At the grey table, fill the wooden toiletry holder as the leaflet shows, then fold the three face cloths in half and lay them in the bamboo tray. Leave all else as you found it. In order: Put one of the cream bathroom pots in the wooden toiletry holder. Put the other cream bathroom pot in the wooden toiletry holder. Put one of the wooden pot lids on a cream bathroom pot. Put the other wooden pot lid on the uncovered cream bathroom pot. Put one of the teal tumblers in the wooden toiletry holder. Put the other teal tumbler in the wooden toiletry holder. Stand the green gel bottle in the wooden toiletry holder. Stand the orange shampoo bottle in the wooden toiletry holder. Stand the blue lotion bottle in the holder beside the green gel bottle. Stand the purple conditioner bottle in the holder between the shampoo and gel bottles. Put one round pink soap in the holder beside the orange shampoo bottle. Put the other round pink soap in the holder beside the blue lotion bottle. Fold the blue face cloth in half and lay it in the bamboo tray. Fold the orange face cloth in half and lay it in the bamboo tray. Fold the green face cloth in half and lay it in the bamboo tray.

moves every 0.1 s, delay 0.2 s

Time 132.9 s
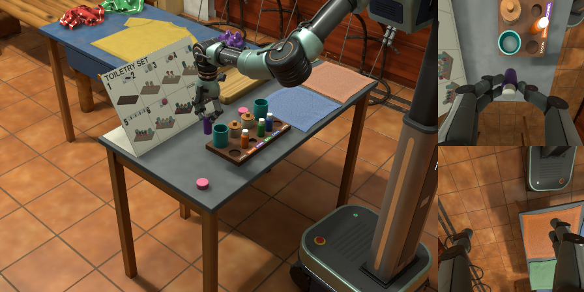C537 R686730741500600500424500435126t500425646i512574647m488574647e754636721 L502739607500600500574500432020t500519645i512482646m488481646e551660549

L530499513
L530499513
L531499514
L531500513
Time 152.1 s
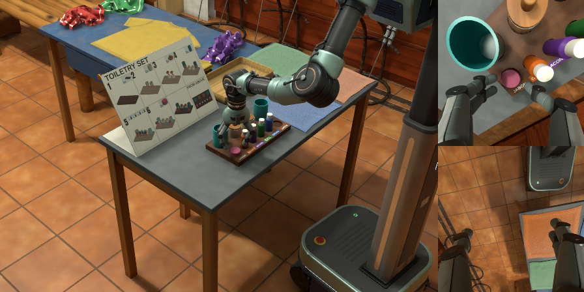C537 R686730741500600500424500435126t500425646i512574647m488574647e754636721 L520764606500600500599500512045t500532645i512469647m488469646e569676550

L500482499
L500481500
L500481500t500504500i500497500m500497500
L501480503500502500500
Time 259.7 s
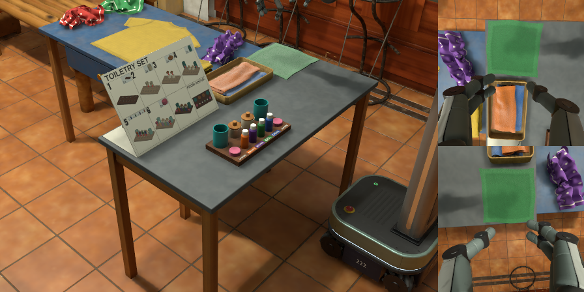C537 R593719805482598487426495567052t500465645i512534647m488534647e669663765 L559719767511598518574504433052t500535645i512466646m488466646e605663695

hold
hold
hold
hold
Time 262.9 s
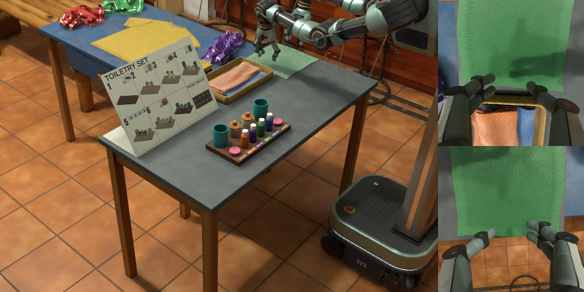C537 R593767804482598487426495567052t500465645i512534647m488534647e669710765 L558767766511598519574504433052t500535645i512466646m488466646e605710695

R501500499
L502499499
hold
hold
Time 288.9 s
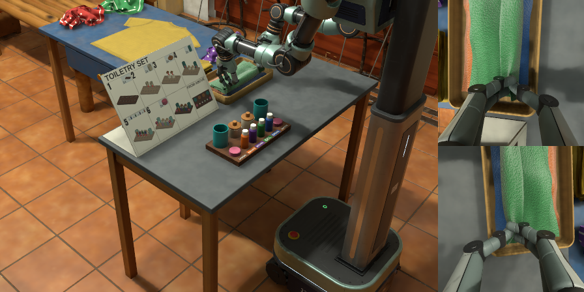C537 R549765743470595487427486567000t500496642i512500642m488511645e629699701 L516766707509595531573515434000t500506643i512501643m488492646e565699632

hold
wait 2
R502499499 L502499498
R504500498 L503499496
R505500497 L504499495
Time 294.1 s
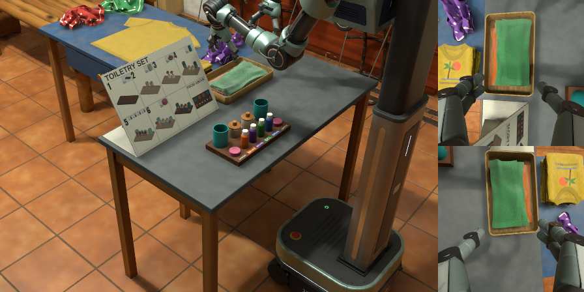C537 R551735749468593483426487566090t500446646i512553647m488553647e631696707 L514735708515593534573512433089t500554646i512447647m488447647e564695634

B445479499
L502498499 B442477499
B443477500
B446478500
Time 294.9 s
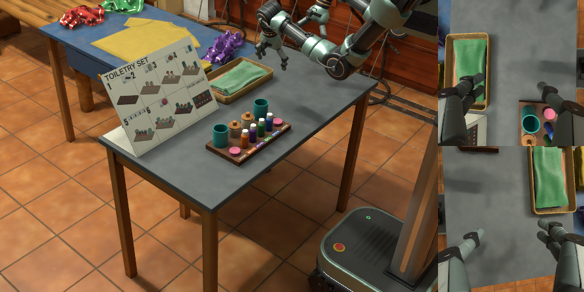C537 R597733732467593483427486567090t500446646i512553647m488553647e674695691 L560733692514593534573513433089t500554646i512447647m488447647e606695618

hold
hold
hold
hold
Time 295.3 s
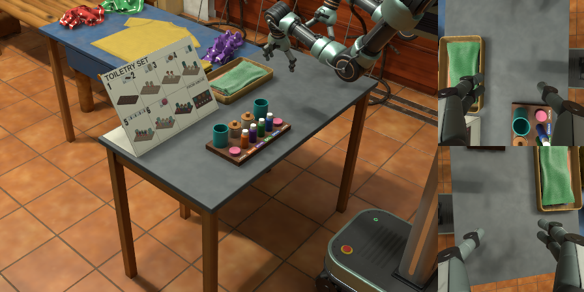C537 R599734731467593483427486567090t500446646i512553647m488553647e677695690 L562734691515593534573513433089t500554646i512447647m488447647e610695616

hold
hold
hold
hold
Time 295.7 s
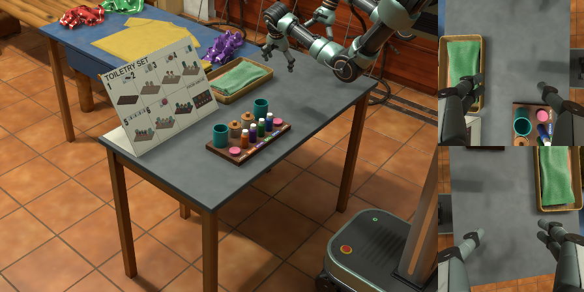C537 R600734731467593483427486567090t500446646i512553647m488553647e677696689 L563733690514593534573513433089t500554646i512447647m488447647e610695616

hold
hold
hold
hold
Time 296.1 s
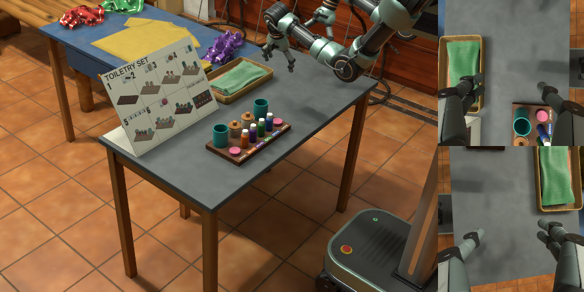C537 R599734731467593483427486567090t500446646i512553647m488553647e677695689 L562734690515593534573513433089t500554646i512447647m488447647e610695616

hold
hold
hold
hold
hold
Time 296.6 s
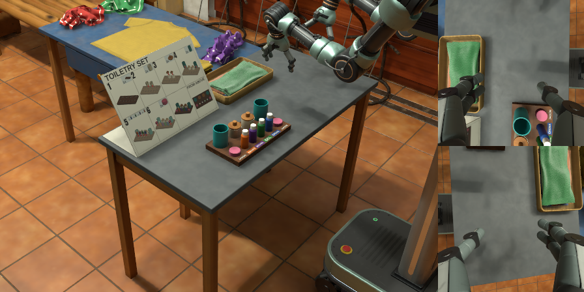C537 R599734731467593483427486567090t500446646i512553647m488553647e677695689 L562734690515593534573513433089t500554646i512447647m488447647e610695616

hold
hold
hold
hold
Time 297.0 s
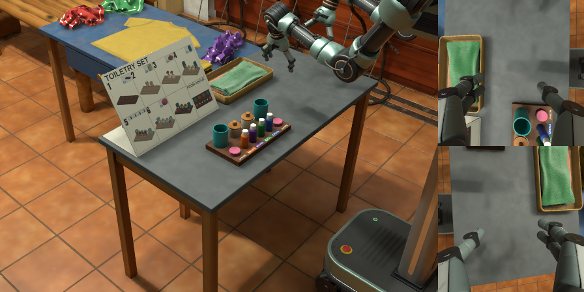C537 R599734731467593483427486567090t500446646i512553647m488553647e677695689 L562734690515593534573513433089t500554646i512447647m488447647e610695616

hold
hold
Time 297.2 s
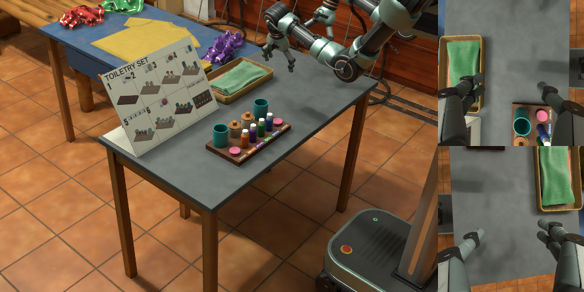C537 R599734731467593483427486567090t500446646i512553647m488553647e677695689 L562734690515593534573513433089t500554646i512447647m488447647e610695616

hold
hold
hold
hold
hold
hold
hold
hold
hold
hold
hold
R501499499
done
